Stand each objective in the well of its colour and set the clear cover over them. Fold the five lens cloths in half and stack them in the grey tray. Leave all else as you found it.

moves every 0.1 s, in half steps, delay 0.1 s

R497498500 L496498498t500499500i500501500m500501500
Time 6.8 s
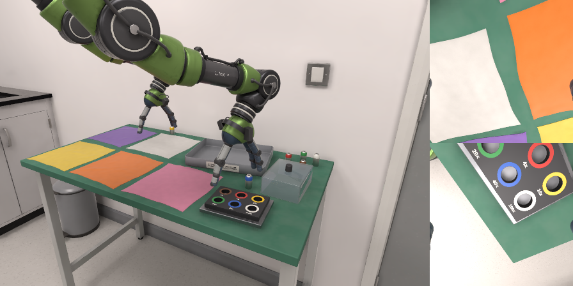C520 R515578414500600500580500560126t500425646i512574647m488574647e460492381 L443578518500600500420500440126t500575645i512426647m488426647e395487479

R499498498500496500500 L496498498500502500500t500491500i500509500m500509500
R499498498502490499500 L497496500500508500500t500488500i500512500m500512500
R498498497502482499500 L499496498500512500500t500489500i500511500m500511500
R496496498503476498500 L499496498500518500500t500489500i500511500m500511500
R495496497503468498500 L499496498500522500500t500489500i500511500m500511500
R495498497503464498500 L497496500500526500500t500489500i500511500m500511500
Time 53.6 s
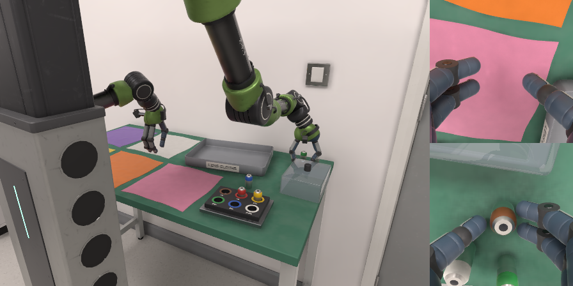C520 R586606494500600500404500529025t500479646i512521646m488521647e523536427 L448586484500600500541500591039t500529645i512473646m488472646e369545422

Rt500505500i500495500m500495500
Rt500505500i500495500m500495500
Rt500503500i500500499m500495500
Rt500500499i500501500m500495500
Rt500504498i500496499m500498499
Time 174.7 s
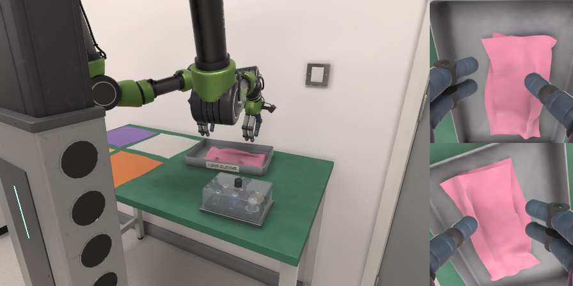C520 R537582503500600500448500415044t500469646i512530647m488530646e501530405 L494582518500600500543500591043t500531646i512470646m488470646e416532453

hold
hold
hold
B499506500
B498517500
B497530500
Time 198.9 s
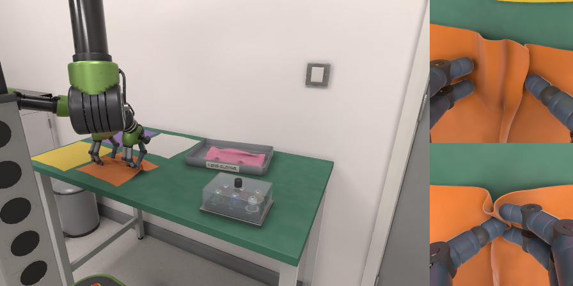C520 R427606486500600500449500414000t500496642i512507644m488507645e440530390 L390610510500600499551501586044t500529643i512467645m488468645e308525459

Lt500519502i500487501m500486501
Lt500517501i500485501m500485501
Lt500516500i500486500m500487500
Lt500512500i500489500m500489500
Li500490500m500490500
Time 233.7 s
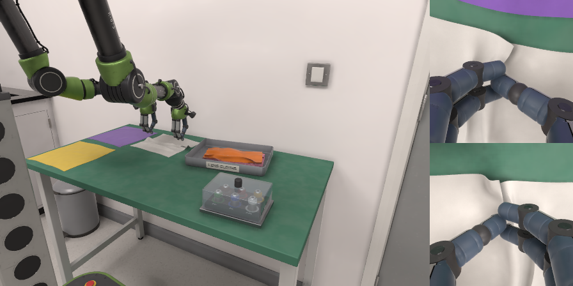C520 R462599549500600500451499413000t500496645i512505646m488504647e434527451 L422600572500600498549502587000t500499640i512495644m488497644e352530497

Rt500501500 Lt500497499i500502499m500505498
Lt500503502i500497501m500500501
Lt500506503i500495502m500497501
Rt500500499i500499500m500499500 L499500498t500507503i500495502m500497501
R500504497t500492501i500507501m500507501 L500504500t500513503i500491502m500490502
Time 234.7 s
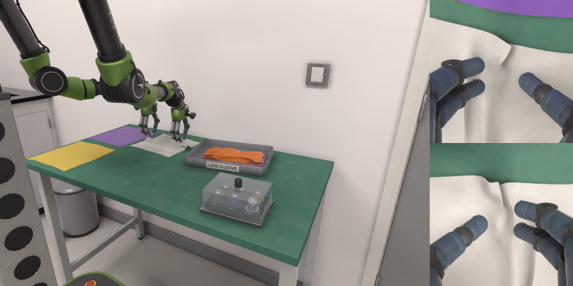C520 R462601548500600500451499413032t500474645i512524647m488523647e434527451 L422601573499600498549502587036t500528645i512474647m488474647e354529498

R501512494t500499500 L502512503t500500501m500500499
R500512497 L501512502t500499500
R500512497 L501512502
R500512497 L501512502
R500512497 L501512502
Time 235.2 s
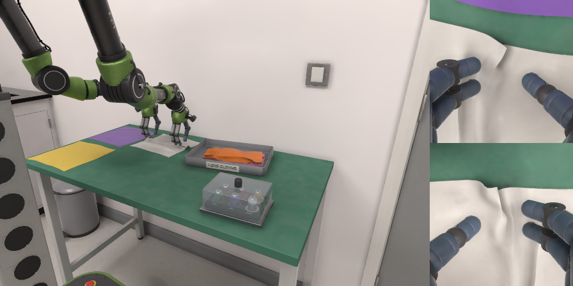C520 R462604548500600499451499413037t500472645i512527647m488527647e434527451 L423604574499600498549502587037t500528645i512473647m488473646e355529499

R500512497 L500512500
R499512498 L499512498
R499512498 L499512498
R499510498 L500512497
R499512498 L500514497
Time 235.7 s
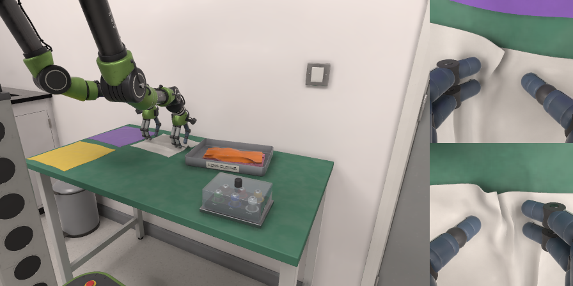C520 R462607548499600500451499413037t500472645i512527647m488527647e435527452 L423607574499600498549502587037t500528645i512473647m488473646e356528500

R500514497 L500514497
R499514498 L499514498
R500512497 L499512498
R498510497 L499508498
L499506498t500501500
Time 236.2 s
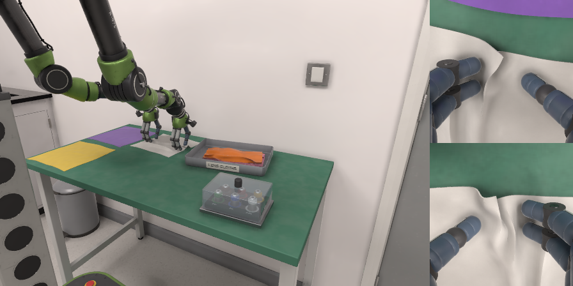C520 R462610548500600500451499413037t500472645i512527646m488527647e435526453 L423610574500600499549501587037t500527645i512473647m488473646e356528501

hold
R499506498
Lt500501501
Ri500501501 Lt500502501
Rt500502501i500499501m500498500 Lt500500501i500502500m500501500
Rt500504499i500497499m500497499 Lt500497500i500503500m500503500
Rt500509497i500493498m500492498 Lt500491498i500507499m500507499
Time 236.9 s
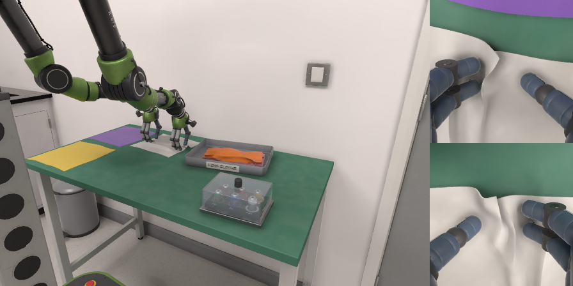C520 R462610548500600500451500413036t500473646i512527647m488526647e435526453 L423610574500600499549501587036t500526645i512472647m488474646e357528501

Rt500511497i500491498m500491498 Lt500488497i500511498m500509498
Rt500508498m500494499 Lt500491497i500510498
Rt500507499i500491499m500494499 Lt500496499
Rt500503500 Lt500500501i500507500m500501501
Rt500501500i500493499m500498500 Lt500501501i500506500
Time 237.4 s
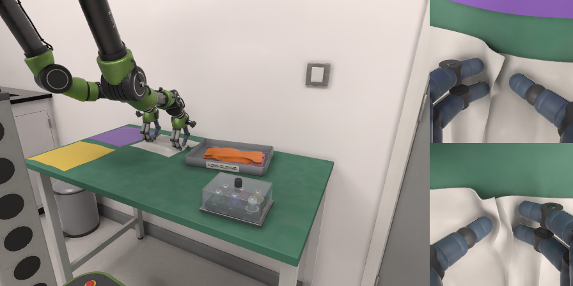C520 R462610547500600499451499413017t500485643i512522645m488517645e435526453 L423610574499600498549502587020t500516643i512476646m488482645e357528501

Rt500499501i500494500m500500501
Li500507499m500501500
Rt500501500i500492499m500498500 Lt500497499i500509498m500503499
Rt500503499m500497499 Lt500496499i500510498m500504499
Rt500508497i500487497m500493498 Lt500490497i500514497m500508498
Rt500509497i500486497m500493498 Lt500487495i500517496m500510497
Rt500512495i500482495m500490496 Lt500487494i500516495m500511496
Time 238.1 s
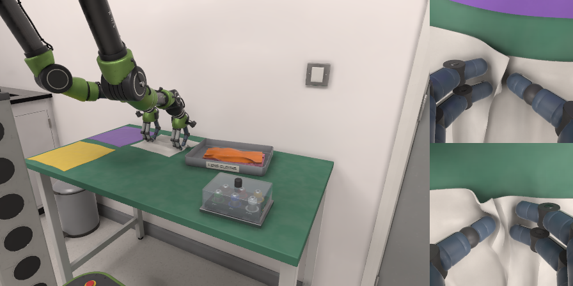C520 R462610548499600499451499413008t500489642i512517645m488512644e435526453 L423610574499600498549502587007t500510642i512482645m488488644e357528501

Rt500508497i500488497m500493498 Lt500492497i500511497m500508497
Rt500503500i500495500m500496500 Lt500497500i500505500m500505499
Rt500499502i500499501m500499501 Lt500501502i500500502m500501501
Rt500498502i500500501m500501501 Lt500503502i500499501m500500501
Rt500498502m500501501 Lt500502502i500498501m500499501
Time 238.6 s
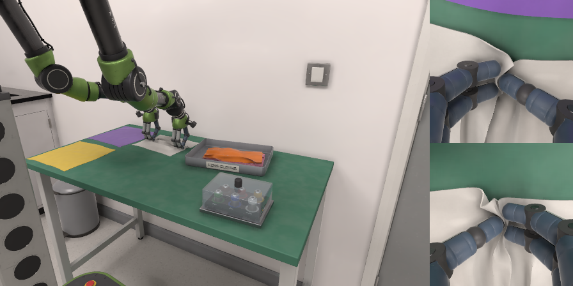C520 R462610548500600500451499413000t500492642i512509644m488509644e435526453 L423610574499600498549502587000t500508642i512491644m488491644e357528501

Rt500498501i500501501 Lt500502501m500498501
Rt500494503i500504503m500504503 Lt500505503i500496503m500496502
Rt500498501i500503501m500502501 Lt500503501i500496502m500497501
Rt500502500i500500501m500500501 Lt500498499i500499501m500500501
Rt500502499 Lt500496499i500501501m500503500
Rt500501500i500500501 Lt500496499
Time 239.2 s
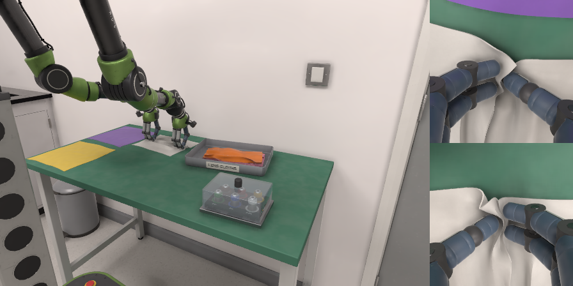C520 R462610548500600500451500413002t500490644i512510645m488509645e435526453 L423610574499600499549501587002t500510643i512491644m488490645e357528501

Rt500504499i500498500m500498500 Lt500492497i500505499m500507498
Rt500506498i500496499m500496499 Lt500490496i500507498m500509497
Rt500511495i500492497m500492497 Lt500489494i500508497m500509496
Rt500512494i500491496m500491496 Lt500488494i500509497m500510496
Rt500518490i500486494m500485493 Lt500483491i500514494m500513494
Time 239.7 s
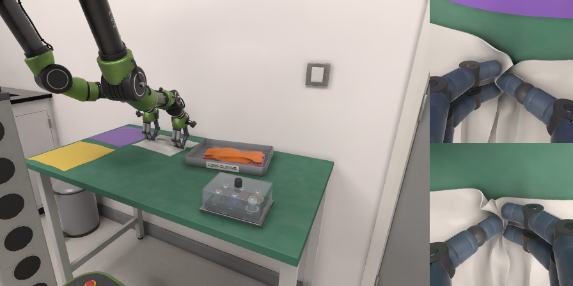C520 R462610548500600500451499413000t500492643i512508645m488508645e435526453 L423610574499600499549501587000t500506642i512492644m488494644e357528501

Rt500519489i500485493 Lt500483491m500514494
Rm500485493
Li500514494
Lt500483490
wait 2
R499494498 L499498496
R499486498 L499490496
R499478498m500485493 L499480496
R499470498 L499472496503500500500
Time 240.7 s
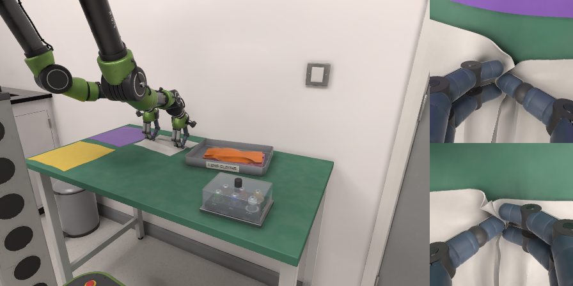C520 R462609548499600500451499413000t500494643i512506644m488507645e435526452 L423609574499600498549502587000t500505642i512494644m488495644e356528500

R498468497 L500468497i500513494
R499466498502500499500 L500466497
R499466498 L500466497
R499466498 L502466499
R499464498 L499466498
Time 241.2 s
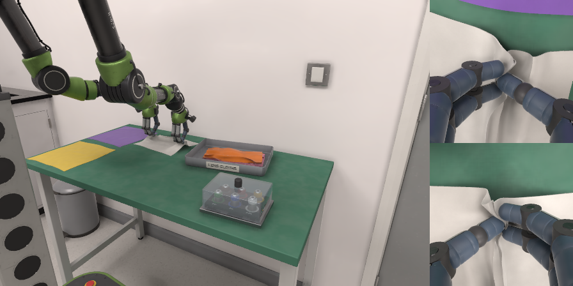C520 R462603548500600500451500413000t500494642i512506644m488507645e434527450 L423603574499600500549500587000t500505642i512494644m488495644e355529499

R499458498 L499462498
R499450498 L499456498
R499444498 L499452498
R499436498 L499446498
R499430498 L499442498
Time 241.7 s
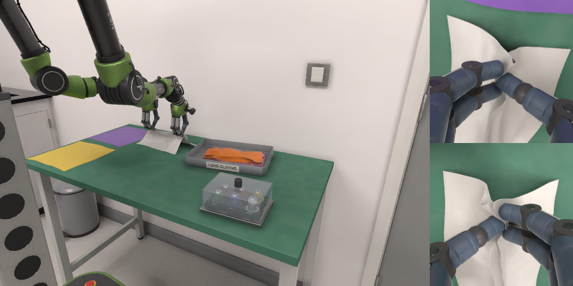C520 R462593548500600500451500413000t500494642i512506644m488507645e434528448 L423594574500600500549500587000t500505642i512494644m488495644e354529498

R499426498 L499438498
R502424499 L499438498
R505426503 L500440497
R513432510500502500500 L505442496500498500500
R524444517 L510446497
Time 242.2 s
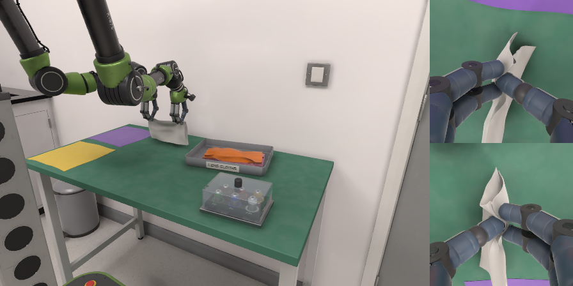C520 R462578548500600500451500413000t500494642i512506644m488507645e434528449 L423582574500600500549500587000t500505642i512494644m488495644e353530498

R531458524500504500500 L517450499500494500500
R538474526498504501500 L523458500500492500500
R542486528500506500500 L528466501500490500500
R543492525 L530474502500488500500
R541496524500504500500 L532480503500488500500
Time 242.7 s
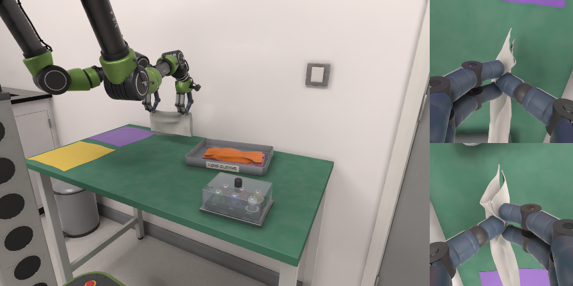C520 R470571554500600500448500414000t500494642i512506644m488507645e438524456 L428573574500600500545500590000t500505642i512494644m488495644e357528500

R536496520500504500500 L530488502500488500500
R535496518 L528490503500488500500
R532494515502504499500 L525496503500488500500
R528496513 L522496503502490499500
R524496511 L520496500502492499500
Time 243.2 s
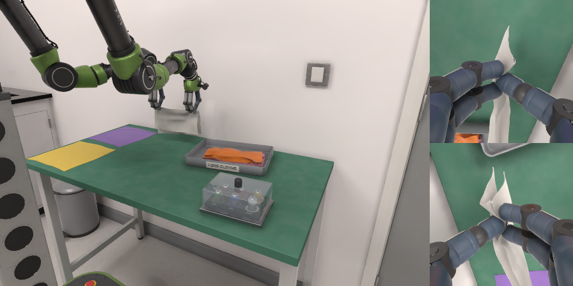C520 R477571558500600500446500416000t500494642i512506644m488507645e441521461 L434571575500600500536500593000t500505642i512494644m488495644e363526503

R520498510500502500500 L516496500500494500500
L511496501500496500500
hold
hold
hold
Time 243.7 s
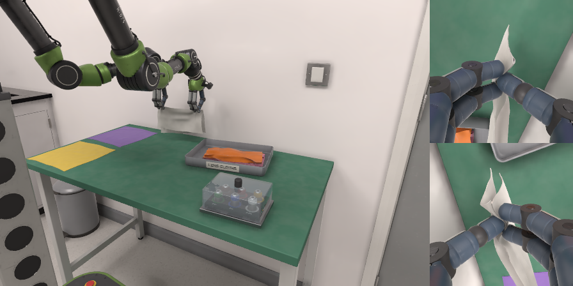C520 R481571560500600500445500416000t500494642i512506644m488507645e443520463 L437570575500600500533500594000t500505642i512494644m488495644e365525504

L498498497
R499498498
hold
hold
hold
R499498498 B500497500
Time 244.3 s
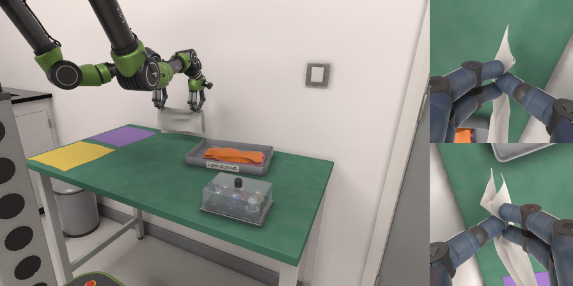C520 R481571560500600500445500416000t500494642i512506644m488507645e442520463 L437570575500600500533500594000t500505642i512494644m488495644e365525504

B501490500
L500498497 B502479500
B503467500
B504456500
B505447501
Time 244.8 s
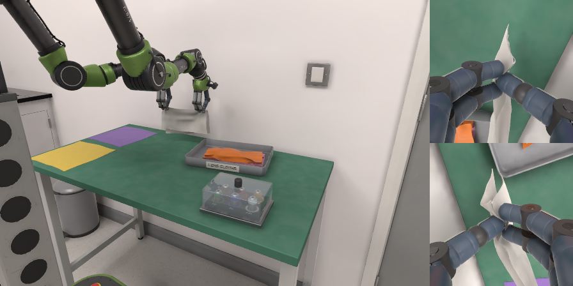C520 R491570554500600500445500416000t500494642i512506644m488507645e454520457 L447570570500600500533500594000t500505642i512494644m488495644e376525498

B506441501
B506436501
B506434500
B506433500
B506436500
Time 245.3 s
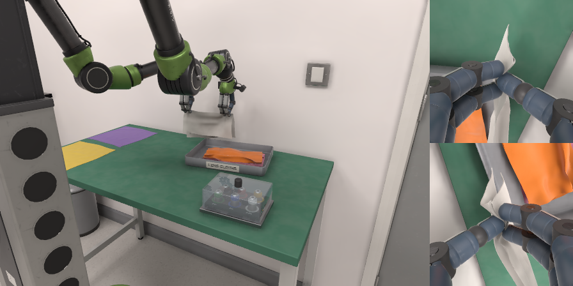C520 R520570539500600500446500416000t500494642i512506644m488507645e482520442 L476570554500600500533500594000t500505642i512494644m488495644e404525482

B506439501
B505446501
B504453500
B503463500
B503474500
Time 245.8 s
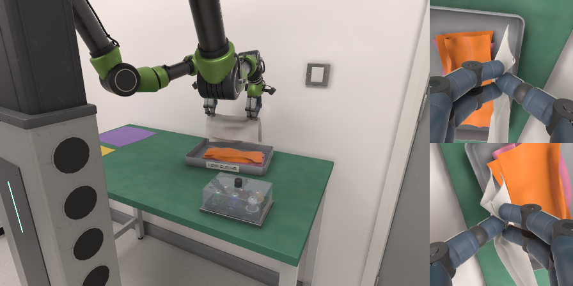C520 R544571526499600500446500416000t500494642i512506644m488507645e506520429 L500570541500600500533500594000t500505642i512494644m488495644e428525470

B502486500
hold
hold
hold
hold
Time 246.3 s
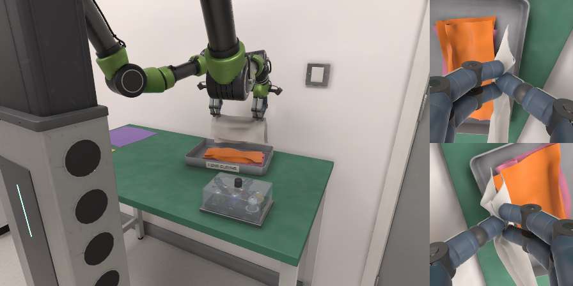C520 R546570525500600500446500416000t500494642i512506644m488507645e509520428 L502570540500600500533500594000t500505642i512494644m488495644e431525468

hold
hold
hold
hold
hold
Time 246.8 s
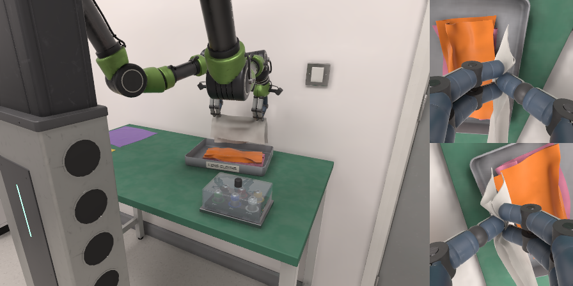C520 R547571525500600500446500416000t500494642i512506644m488507645e509520428 L503570540500600500533500594000t500505642i512494644m488495644e431525468

hold
hold
hold
hold
hold
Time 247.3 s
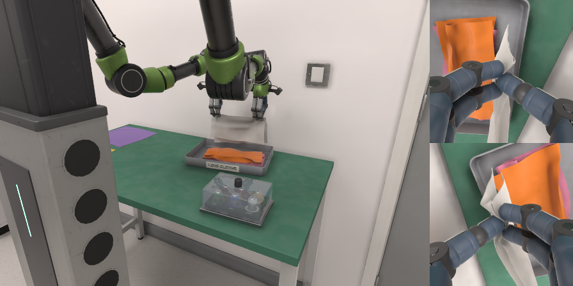C520 R547570525500600500446500416000t500494642i512506644m488507645e509520428 L503570540500600500533500594000t500505642i512494644m488495644e431525468

hold
R499506498 L499506498
R499514496 L498514497
R501524494 L499524496
R501530494 L501530494
R501536494 L501536494
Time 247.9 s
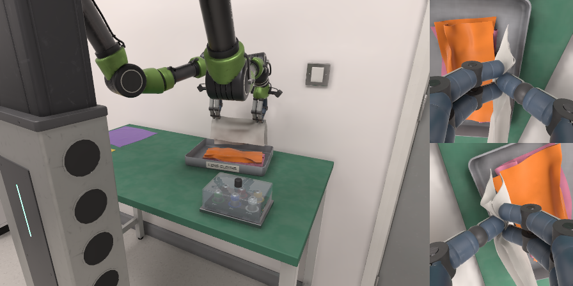C520 R547574524500600500446500416000t500494642i512506644m488507645e509520427 L503574540500600500533500594000t500505642i512494644m488495644e431525468

R501538494 L501538492
R499538488 L499540488
R496536485 L496538485
R493534478 L494534479
R492532473 L492530473
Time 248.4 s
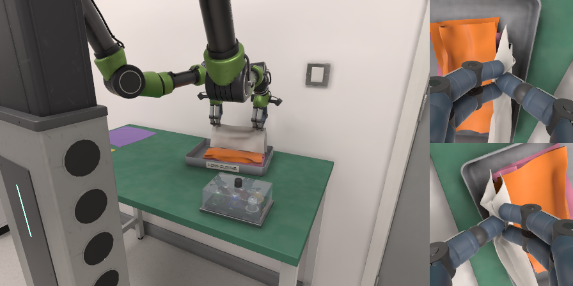C520 R547582522500600500446500416000t500494642i512506644m488507645e508521426 L503582537500600500533500594000t500505642i512494644m488495644e429526466

R489530470 L489528470
R489526470 L488528469
R488528469 L489528470
R489528470 L489528470
R489528470 L489528470
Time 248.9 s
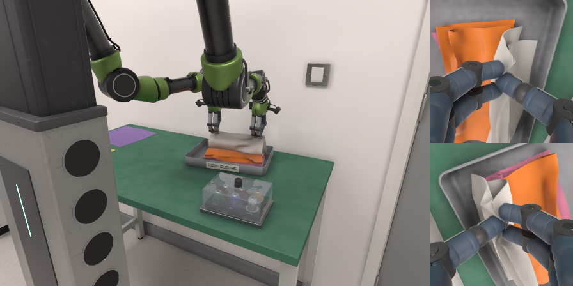C520 R545588516500600500446500416000t500494642i512506644m488507645e506524420 L501588531500600500533500594000t500505642i512494644m488495644e426528462

R489528470 L489528470
R489528470 L489528470
R488530469 L488530471
R488528471 L488528471
R488530471 L488530471
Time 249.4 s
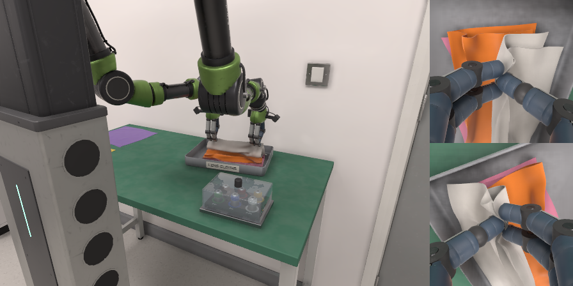C520 R543595510500600500446500416000t500494642i512506644m488507645e504527414 L499595526500600500533500594000t500505642i512494644m488495644e423529459

R489530473 L489530470
R491530472 L491530472
R491530472 L491530472
R491528472 L489530473
R491526472 L489526473
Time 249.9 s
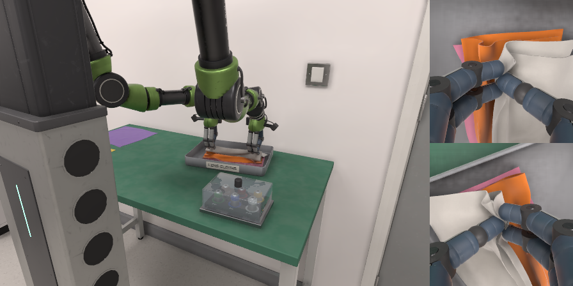C520 R541601505500600500446500416000t500494642i512506644m488507645e503529410 L497601520500600500533500594000t500505642i512494644m488495644e420530456

R491522472 L489522473
R490518475 L489518473
R490514475 L490514475
R490510477 L491508479
R492506481 L494506482
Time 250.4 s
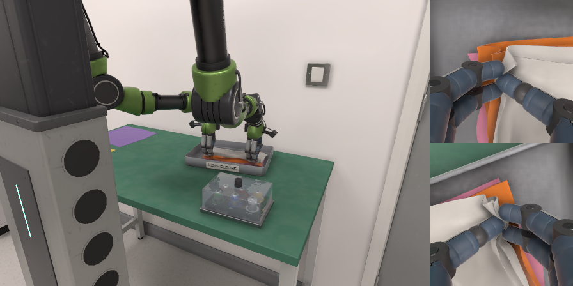C520 R539605500500600500446500416000t500494642i512506644m488507645e501530405 L495605515500600500533500594000t500505642i512494644m488495644e417531454

L495504487
hold
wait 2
R498498497i500487494 L498500497t500483491
R497500492t500511494i500492497m500491496 L497500492t500489494i500508496m500508496
R495500491t500499500i500503501m500501500 L495500491t500503500i500497500m500497500
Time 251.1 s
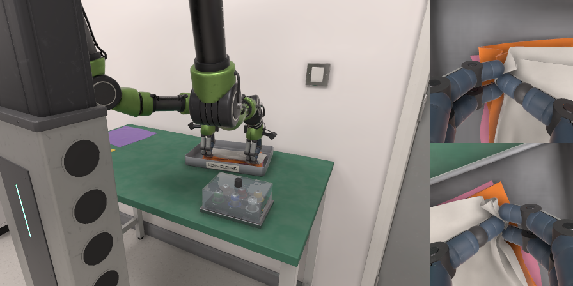C520 R538606498500600500446500416000t500494642i512506644m488507645e501530404 L494606513500600500533500594000t500505642i512494644m488495644e416532453

R496500488t500491503i500508502m500508502 L496500488t500510503i500492502m500491502
R496500488t500486503i500513502m500512502 L497498490t500515504i500487503m500486503
R496500488t500490503i500509502m500509502 L497498490t500511503i500491502m500490502
R495500491t500492501i500508501m500508501 L495498491t500508501i500492501m500492501
R495498491i500504500m500504500 L495500491i500496500m500496500
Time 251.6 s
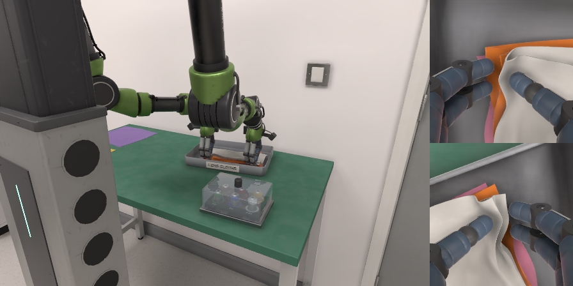C520 R538606496500600500446500416018t500482646i512517647m488517647e500531401 L494606511500600500533500594018t500518646i512483647m488483647e415532452

R495498491t500496500i500504500m500504500 L495500491t500504500i500496500m500496500
R497498490t500497500i500503500m500503500 L496500488t500504500i500497500m500497500
R497498490t500497500i500503500m500504500 L496498488i500497500m500497500
R497498490 L496498488t500502500
hold
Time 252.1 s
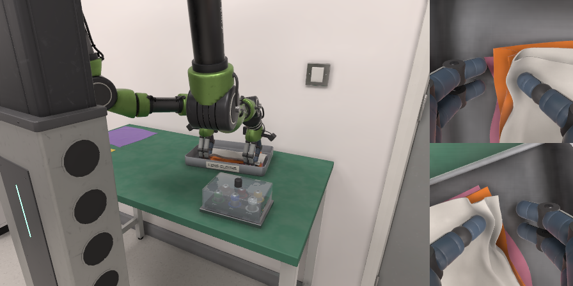C520 R537606494500600500446500416030t500476646i512523647m488523647e499531400 L493606509500600500533500594030t500524646i512477647m488477647e414532451

Li500499500m500499500
hold
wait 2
R498486497t500497500i500503500m500503500 L499486498t500503500i500497500m500497500
R498474497 L499474498
R498456501i500503500 L498456501
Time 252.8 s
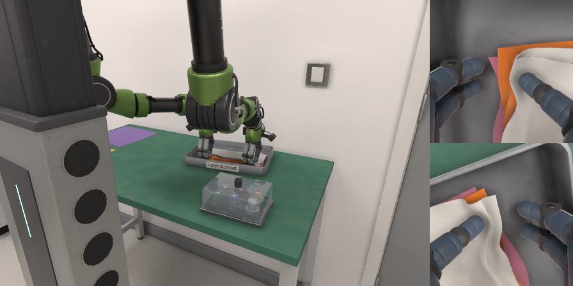C520 R537605494500600500446500416034t500474646i512525647m488526647e499532399 L493605509500600500533500594034t500526646i512475647m488475647e413532450

R499444506 L499446506500502500500
R501434517 L502436516500506500500
R501430524500498500500 L504432525500508500500
R502432532 L505432529500510500500
R503438530500496500500 L505436529500510500500
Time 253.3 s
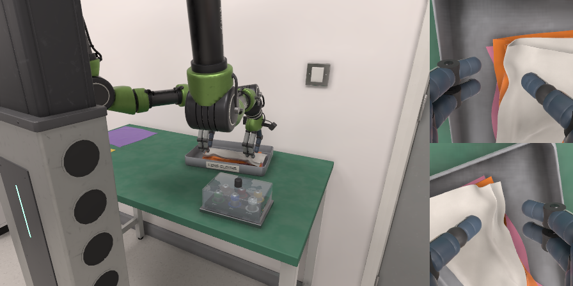C520 R537593497500600500446500416037t500472646i512527647m488527647e499531401 L493593512500600500536500593037t500528646i512473647m488473647e413532451

R504444528 L504444528500510500500
R503450523 L504450522500508500500
R501458517500498500500 L502460519501506502500
R501468514 L501468514500506500500
R499478508 L500480510
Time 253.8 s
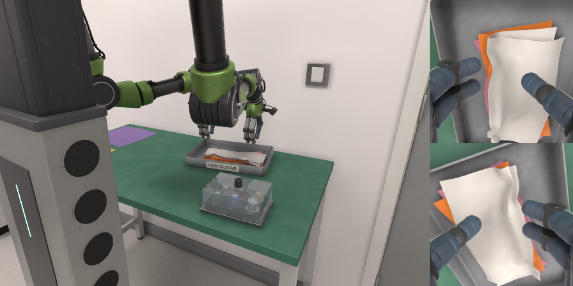C520 R538583502500600500448500415037t500472646i512527647m488527647e501530405 L494583517500600500541500591037t500528646i512473647m488473647e415532453

hold
L500494500
hold
hold
hold
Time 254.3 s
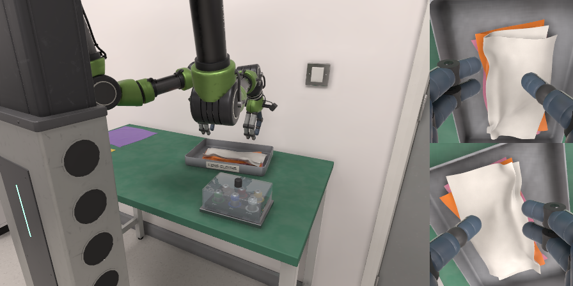C520 R538581503500600500448500415037t500472646i512527647m488527647e501530406 L495581518500600500543500590037t500528646i512473647m488473647e416531454

R487500490t500492500i500507500m500507500 L487500493t500508500i500492500m500492500
R470500481500498500500t500489500i500511500m500511500 L472500487500502500500t500511500i500489500m500489500
R450500468 L453500479
R435498459 L438498473500504500500
R423498451500498500500 L427498468500504500500t500502500
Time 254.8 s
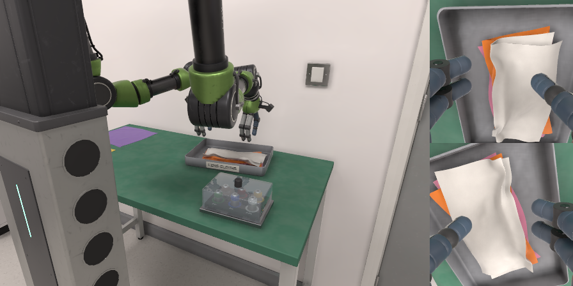C520 R531581499500600500449500414058t500462646i512537647m488537647e498531401 L488581516500600500544500590057t500538646i512463647m488463647e410533450

R415498447 L422498465500506500500
R414500445500498500500 L422500465i500499500
R418500447500498500500 L423500466501504502500
R427500453 L430500469500504500500
R434498458498498501500 L438500473
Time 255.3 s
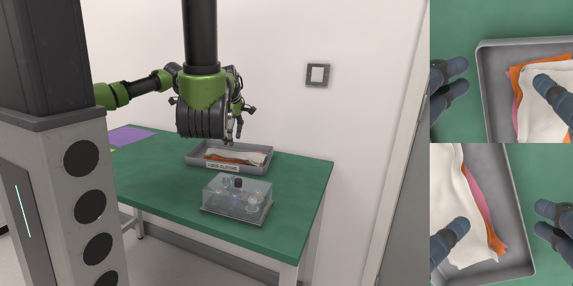C520 R514581488500600501450501413059t500462646i512538647m488538647e494533387 L472581509500600500547500588059t500539646i512462647m488463647e396533440

R440498463498498501500 L446498476500504500500
R448500467 L453498479
R459500474500498500500 L462498481
R467500477 L469500483
R479498486 L481500489
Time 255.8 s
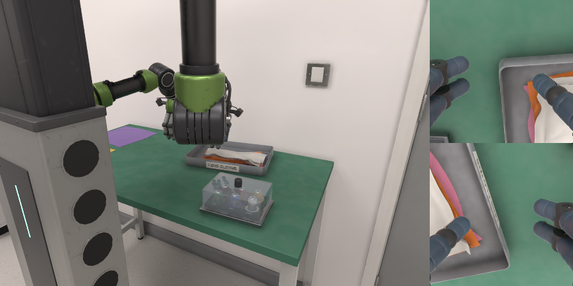C520 R504581482500600500451500413059t500462646i512538647m488538647e493533380 L463581505500600500548500588059t500539646i512462647m488463647e389532433

hold
hold
L499498498
hold
hold
